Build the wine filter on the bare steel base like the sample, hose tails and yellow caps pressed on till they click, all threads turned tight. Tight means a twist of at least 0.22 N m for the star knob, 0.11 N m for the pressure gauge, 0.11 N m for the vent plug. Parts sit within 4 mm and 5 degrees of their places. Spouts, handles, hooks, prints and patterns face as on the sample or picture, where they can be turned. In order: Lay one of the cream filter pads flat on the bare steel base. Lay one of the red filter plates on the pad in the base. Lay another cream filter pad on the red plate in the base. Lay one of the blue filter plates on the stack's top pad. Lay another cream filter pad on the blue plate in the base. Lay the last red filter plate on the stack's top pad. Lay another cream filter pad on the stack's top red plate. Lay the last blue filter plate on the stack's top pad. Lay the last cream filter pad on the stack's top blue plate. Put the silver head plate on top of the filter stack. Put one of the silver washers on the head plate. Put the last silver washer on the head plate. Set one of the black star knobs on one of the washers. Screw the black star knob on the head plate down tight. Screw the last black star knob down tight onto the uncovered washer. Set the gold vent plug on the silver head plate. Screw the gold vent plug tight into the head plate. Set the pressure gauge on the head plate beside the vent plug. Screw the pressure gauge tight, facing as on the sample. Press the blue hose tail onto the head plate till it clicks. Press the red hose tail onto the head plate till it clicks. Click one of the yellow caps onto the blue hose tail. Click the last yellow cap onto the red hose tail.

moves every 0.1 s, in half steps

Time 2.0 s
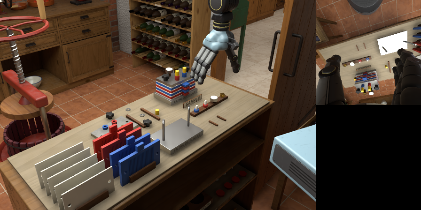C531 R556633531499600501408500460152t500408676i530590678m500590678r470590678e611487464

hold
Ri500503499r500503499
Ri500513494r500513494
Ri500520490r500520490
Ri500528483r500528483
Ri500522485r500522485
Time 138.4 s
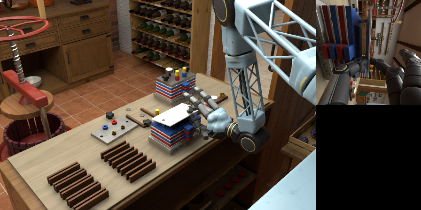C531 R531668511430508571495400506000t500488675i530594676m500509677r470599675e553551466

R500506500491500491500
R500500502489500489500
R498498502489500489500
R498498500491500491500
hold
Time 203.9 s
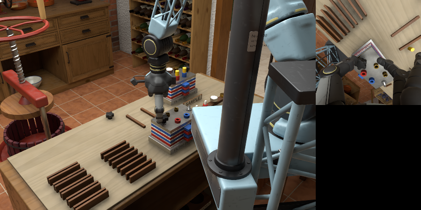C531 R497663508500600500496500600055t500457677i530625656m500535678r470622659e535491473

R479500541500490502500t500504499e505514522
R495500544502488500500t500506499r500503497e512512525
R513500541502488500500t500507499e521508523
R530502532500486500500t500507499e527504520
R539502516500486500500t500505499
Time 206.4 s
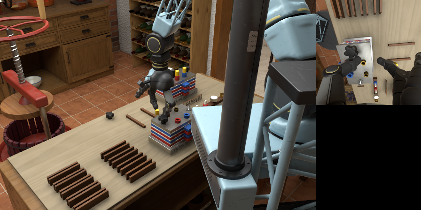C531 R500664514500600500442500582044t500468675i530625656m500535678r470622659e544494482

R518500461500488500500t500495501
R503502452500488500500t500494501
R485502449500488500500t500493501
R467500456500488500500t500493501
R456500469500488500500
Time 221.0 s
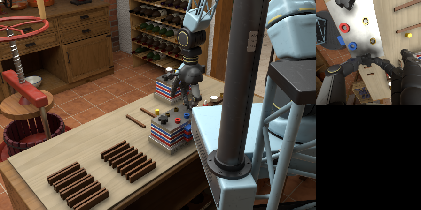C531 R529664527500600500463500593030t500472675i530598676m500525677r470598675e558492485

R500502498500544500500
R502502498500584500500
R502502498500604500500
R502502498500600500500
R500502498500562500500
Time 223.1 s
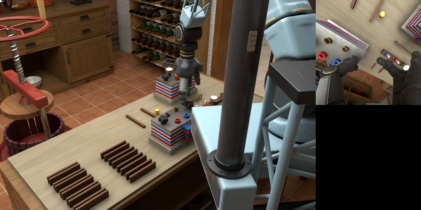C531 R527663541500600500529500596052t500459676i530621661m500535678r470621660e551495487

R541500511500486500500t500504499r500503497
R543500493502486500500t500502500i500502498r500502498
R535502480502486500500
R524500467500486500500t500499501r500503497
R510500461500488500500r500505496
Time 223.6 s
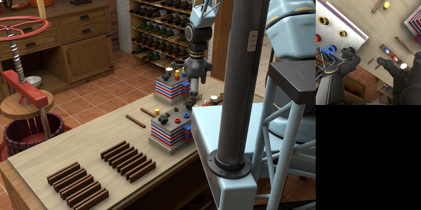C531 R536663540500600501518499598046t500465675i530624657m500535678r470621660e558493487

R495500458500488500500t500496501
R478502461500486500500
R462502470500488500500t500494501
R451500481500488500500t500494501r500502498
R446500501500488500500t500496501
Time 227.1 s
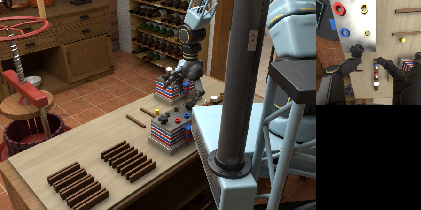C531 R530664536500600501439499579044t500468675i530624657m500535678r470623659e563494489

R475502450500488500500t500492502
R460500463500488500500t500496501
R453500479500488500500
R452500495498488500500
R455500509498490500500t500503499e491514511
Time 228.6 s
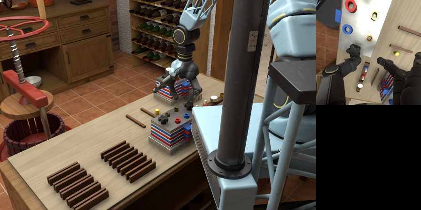C531 R525664537499600501415499553044t500468674i530624657m500535678r470623659e566497492

R513500451500488500500t500492502
R497502446500490500500t500492502
R490502463500494500500t500496501
hold
hold
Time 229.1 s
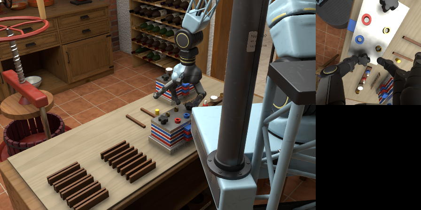C531 R526665528499600501411499546053t500459676i530624657m500535678r470623659e565494489

Rt500501500
Rt500502500
Rt500503500
R502500500500502500500t500501499m500497500r500502498
R506500500500506500500m500493500
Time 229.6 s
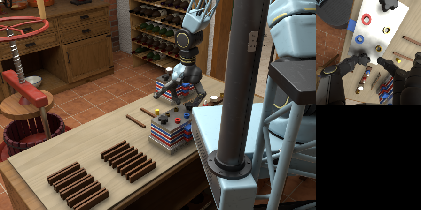C531 R526665528499600501412499547053t500459677i530624657m500535678r470623659e565494489

R510500501500508500500m500490500
R512500499500510500500m500489500
R512500499500510500500m500488500
R510500499500510500500t500504500m500495499
R510500501500510500500t500517497i500495504m500480492r500499500
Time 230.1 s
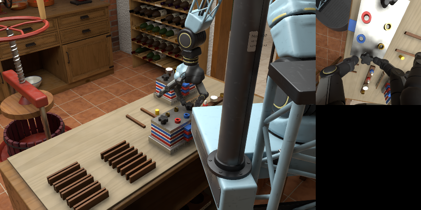C531 R529665528499600501416499554040t500460676i530624657m500523679r470622660e566493489

R510500499500508500500t500530491i500493506m500462480r500497503
R508500497500518500500t500536486i500493506m500451469r500494505
R506500492498538500500i500492506m500456471r500494505
R506498492498552498500t500530487i500492506m500452470r500493505
R504498492500556498500i500492506r500493505
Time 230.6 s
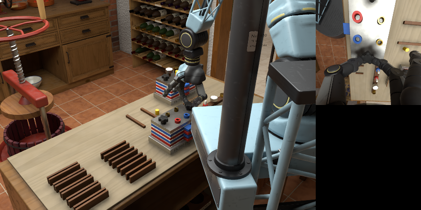C531 R530665528499600501434499575020t500474673i530614665m500518676r470613667e563493487

R504498492500558500500i500492505
R504498492498558500500i500492505
R502498492498556500500i500493504m500451469r500501499
R503498490500556498500i500492504
R501498490500556498500
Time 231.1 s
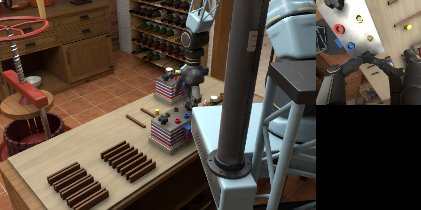C531 R531665528499600501477499597020t500474673i530604672m500518676r470605672e556492484

R501498490498556500500i500494503
R499498492498556500500i500494502
R499498492498558500500
R497498492498558500500
R497498492500556500500
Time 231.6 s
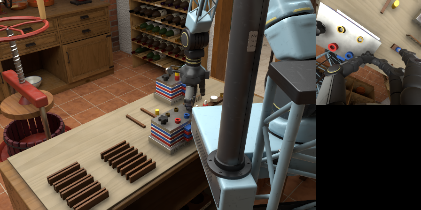C531 R531665527499600501535499594020t500474673i530594676m500518676r470603673e549491481

R497498492500556500500
R495498492498556500500
R494498494498558500500
R494498494500558500500
R492498494500558500500e479500491
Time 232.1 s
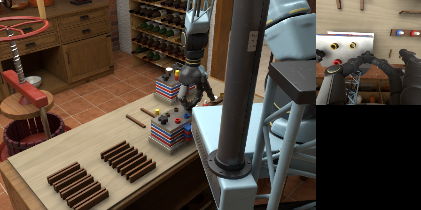C531 R531665526500600502578499563020t500474673i530594676m500518676r470603673e542491478

R492498496498558500500e481502491
R492498496498544502500e483502491
R494498498500522502500e490500493
hold
R494498498
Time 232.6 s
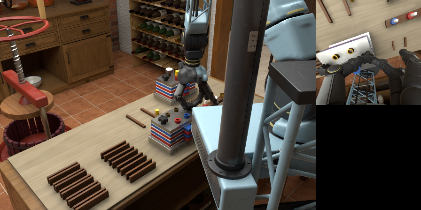C531 R530665525500600501593500537020t500474673i530594676m500518676r470603673e538492476

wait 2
Rt500515495m500473488r500503499
R494498498500504500500t500501500m500499500r500501500
Rt500499500m500500501
Rm500500499
Rt500499500m500498499
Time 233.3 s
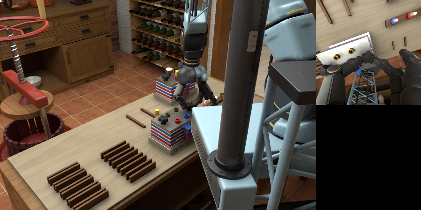C531 R530665525500600502593499536025t500473674i530594676m500522678r470603673e538491476

R498498500t500498500i500502499m500499499r500502499
R498482500t500497500i500504498m500500499r500503498
R500462498500496500500t500496500m500499499r500503498
R500436498500486500500t500498500
R500418500498476500500t500499501i500510495m500503501r500508494
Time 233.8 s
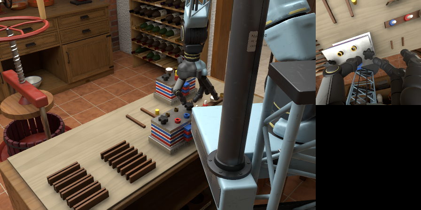C531 R530657525500600502592500540029t500470674i530597674m500522677r470605672e540486470

R500408500498468500500t500499501i500514492m500505501r500512492
R502406500500464500500i500520488m500505501r500515489
R502406500500462500500t500500502i500514491m500504501r500512490
R500408500498464500500i500510493r500508493
R500412502498464500500i500508494r500504496
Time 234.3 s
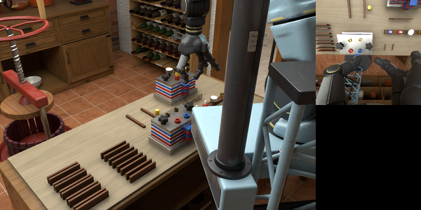C531 R530631525499600501574500568036t500469676i530618662m500528678r470620662e551473454

R502418506498464500500r500503497
R507434510498462500500i500504497
R513454519500462500500
R518480529500464500500r500503497
R524500536498464498500r500503497
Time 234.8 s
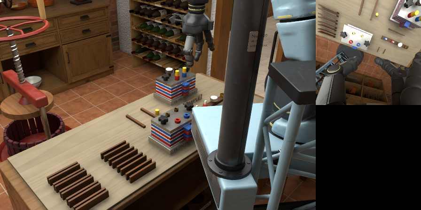C531 R532616528499600502548499588035t500469676i530625657m500528678r470618663e559469447

R529524544498464500500r500503497
R535542552500464500500
R538552559500464500500r500505496
R538558559500464500500r500506495
R540562559502464500500
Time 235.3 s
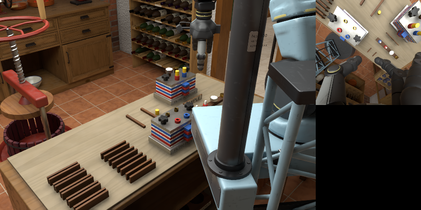C531 R542627543500600500512500599035t500469676i530625657m500528678r470618663e561476464

R540560559502464500500r500505496
R540558559502464500500r500505496
R540560559502464502500r500505496
R540562559502464500500r500504497
R540560559502464500500
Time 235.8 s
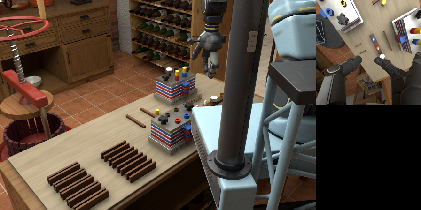C531 R553644559500600500477500597035t500469676i530625657m500528678r470623658e567489483

R538560559502464500500
R540560559502464500500
R540560559500464500500
R538560559500464500500
R538562559502464500500
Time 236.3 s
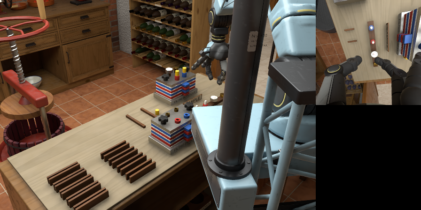C531 R563658573500600500448500585035t500469676i530625657m500528678r470624658e577505500

R540560559502464500500
R540560559502464502500
R540560559502464502500
R539558555502466500500
R535552550502468500500
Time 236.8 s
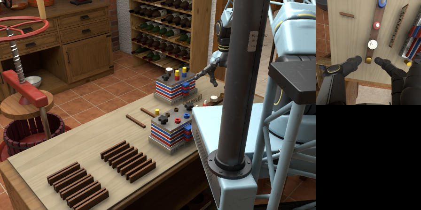C531 R575677591500600500420500560035t500469676i530625657m500528678r470624658e588524513

R524540540502476500500
R516526525502484500500
R509512511
R502502502502498500500
hold
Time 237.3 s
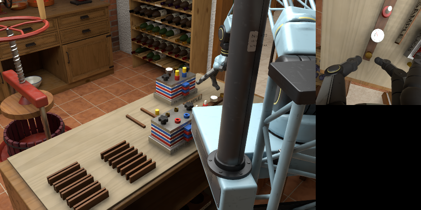C531 R579683597500600500413500549035t500469676i530625657m500528678r470624658e593532517

hold
R500500500
hold
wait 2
R500512498
R500524498
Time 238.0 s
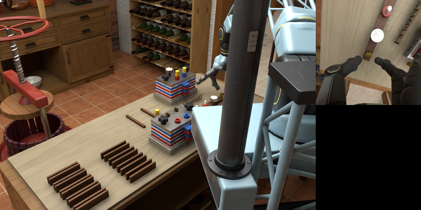C531 R579683597500600501413499549035t500469676i530625657m500528678r470624658e593533517

R498532498
R498532500
R500526498
R502516500
R502508500
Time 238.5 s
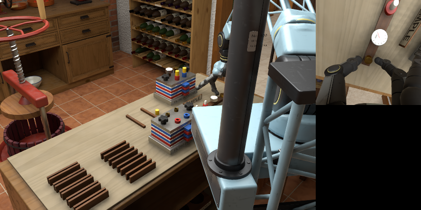C531 R579691597500600500413499549035t500469676i530625657m500528678r470624658e592538519

hold
R500500500
hold
Rt500503500m500498500
Rt500506500m500495500
Rm500495500
Rt500506500m500495500
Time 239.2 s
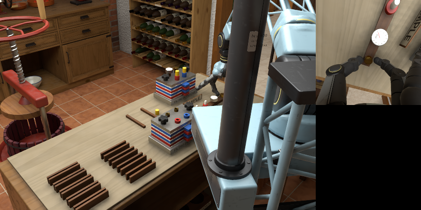C531 R579692597500600501413499549028t500473676i530625657m500524678r470624658e592538519

Rt500502499m500498499
Rt500507498i500498502m500491497r500499501
R500498500t500502500i500500499m500497500r500501499
R500490500t500505498i500499501m500493498r500499500
R500480500t500510497i500496503m500485495r500496503
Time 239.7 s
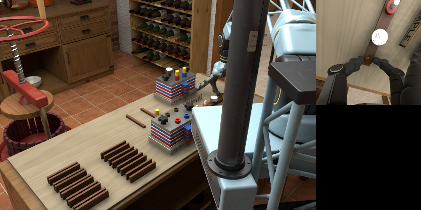C531 R579691597500600501413499549021t500477676i530622660m500521678r470623659e592538519

R500462498t500514495i500494505m500479492r500493506
R500446500i500491507m500481492r500493505
R500422500i500492506m500481493r500495504
R498406498t500512496i500492506m500483494r500495503
R493398492t500511496i500492505m500484494r500493504
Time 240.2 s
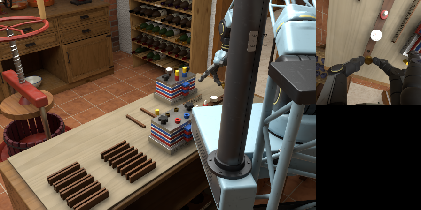C531 R579674597500600501413499549019t500478675i530612667m500520678r470611668e593525513

R483400481t500510497i500492505m500485495r500495503
R470410466t500509497i500495503m500486495r500493504
R455426449i500495503m500487495r500493504
R442446434t500508497i500495502
R437460426i500496502m500488496r500495502
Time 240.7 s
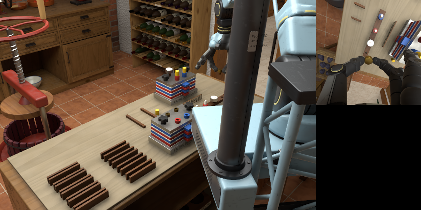C531 R569652585500600501413499548019t500478675i530602673m500521678r470601674e588506501

R435470424t500507498i500497502
R435472424i500495502r500497501
R433474422i500497501r500496502
R433474422m500489496
R433474424i500498501
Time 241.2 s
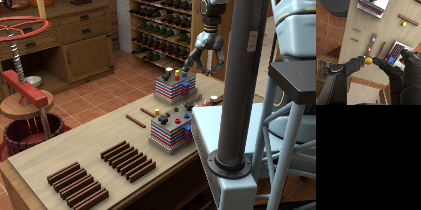C531 R551644564500600501413499549020t500478676i530597675m500521678r470596676e578492489

R435474424t500507498m500490497
R435474422
R435472422t500506498
R433472424m500490497
R433474424m500491497
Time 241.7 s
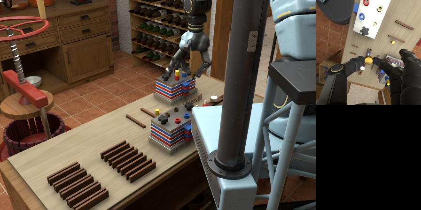C531 R532637543499600501413499549020t500478676i530595677m500521678r470594677e569482475

R435484422t500505498m500492497
R437498424i500501499r500501499
R446534436r500502499
R459568453m500491497
R478588475t500507498m500489496
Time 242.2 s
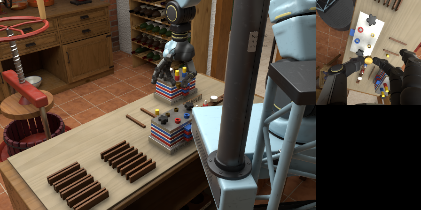C531 R518640526500600501413499549020t500478676i530595676m500521678r470596676e559481471

R493586492500500500500m500488496r500499500
R500566498t500508498i500499500
R502544500
R502520500
R502506500t500507498m500489496
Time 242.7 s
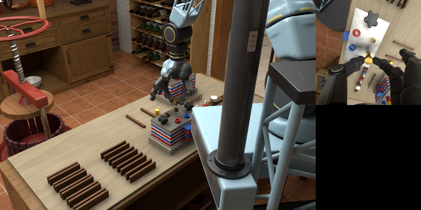C531 R516659524500600500413500549019t500478676i530595676m500521678r470595676e552489480

Rt500506498m500491497
Rt500505498m500492497
Ri500502500r500501500
Rt500504499i500503499m500493498r500503499
Rt500505498i500503499m500491497
Rt500506498i500501500m500490497r500501500
R500500500i500499501r500499500
R500506498504500502500i500497501r500498501
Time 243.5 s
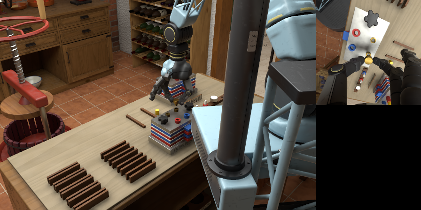C531 R516659525499600501413499549020t500478676i530597675m500521678r470597675e552489480

R500512498506498502500r500498501
R500516498504498502500
R500516500
R502516500
R500512500t500505498i500501500m500491497
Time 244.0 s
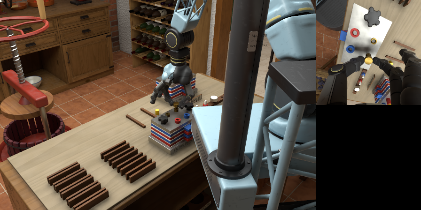C531 R516663524498600503412497548020t500478676i530595676m500521678r470595676e550491482

R500506500
R500502500500506500500i500501500r500501499
R500502498500542500500t500506498m500490497
R498502498500582500500t500507498m500488496r500500499
R498502498500602500500t500508498i500499500m500487496r500499500
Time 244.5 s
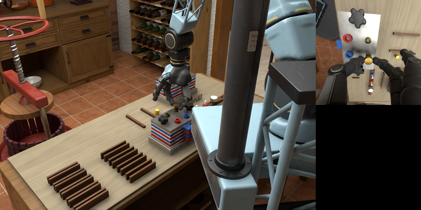C531 R516664524499600504439496579020t500478676i530596676m500521678r470595675e545491480

R498502498500606500500
R498500498500606498500
R498502498500606498500t500507498m500488496
R498502500500606500500t500506498m500489496
R498502500500604500500t500505499m500490497
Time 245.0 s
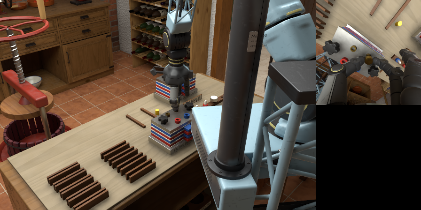C531 R516664524502600502533497594019t500478676i530595676m500521678r470595676e532492473

R498502500500604500500t500504498m500492497
R498502500500598498500t500504499i500502499r500502500
R498502500500562498500i500503499r500503499
Rt500505499i500503499m500490497r500503499
Rt500507497i500501500m500486495r500501500
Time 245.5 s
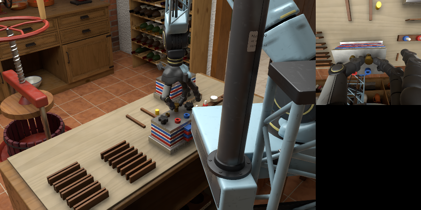C531 R515664524503600501578497562020t500478676i530598675m500522678r470598675e522494468

Ri500498501m500485495r500499501
Rt500505498i500498501m500489497r500498501
R500500500500500502500t500501500i500500499m500496499r500499500
Rt500499500i500501499m500501500r500501499
R502498500500498504500
R502498500500492506500t500499500m500501500
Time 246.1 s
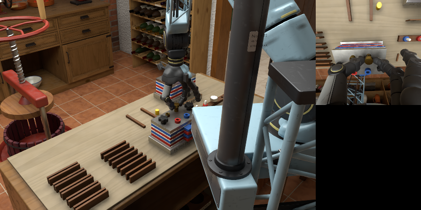C531 R515664524501600501578498563023t500477676i530597675m500523678r470598675e524494469

R502498500500462504500t500499500i500501500m500501500
R502500500500428502500t500497500m500502500
R500500500500410500500t500497500
R502500500500408500500t500497500i500505498m500501500r500505498
R502500500498408500500i500514492r500514492
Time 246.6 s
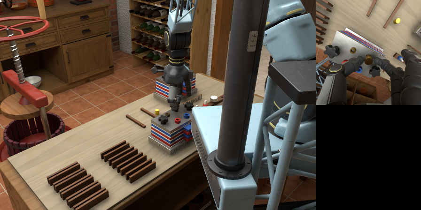C531 R515663525500600501533499594027t500475676i530599674m500525678r470598674e533492474

R500500500498408500500i500516490r500519488
R500498500500408500500t500499500i500516489r500516489
R500498500500408502500i500514490r500513490
R502500500498408502500i500510492r500509493
R502500500498408500500
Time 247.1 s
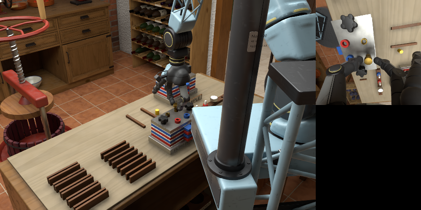C531 R515663524499600501441499581029t500473676i530622660m500525678r470621659e545492480

R500500500500408500500
R500500500500416500500
R502500500500448500500i500501499
hold
hold
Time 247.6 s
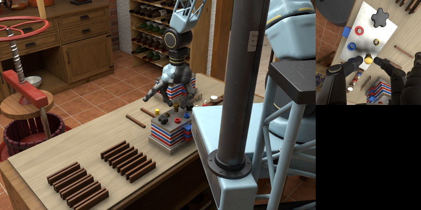C531 R516663525500600501406500534029t500473676i530624657m500525678r470624657e551493484

hold
R500500500500500500500
Rt500504500m500497500
Rt500505500m500495500
Rt500501500m500498500
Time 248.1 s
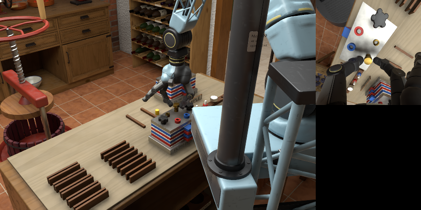C531 R515663524500600501406500534025t500475676i530625657m500523678r470624657e551493484

Rt500505498i500497503m500492497r500497502
Rt500510496i500493506m500485494r500493506
Rt500514495i500493506m500480492r500493506
R500500500500522500500i500492506r500492506
R500498500500560500500t500514495i500492506m500481493r500492506
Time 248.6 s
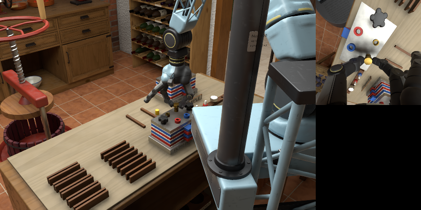C531 R515664524500600501407500536019t500477675i530618662m500519677r470618663e550493483

R500498500500586500500i500492506r500492506
R500500500500594500500i500492505r500492505
R500500500500594500500i500492505r500492505
R500498500500592500500i500492505r500492505
R500500498500592500500i500492505r500492504
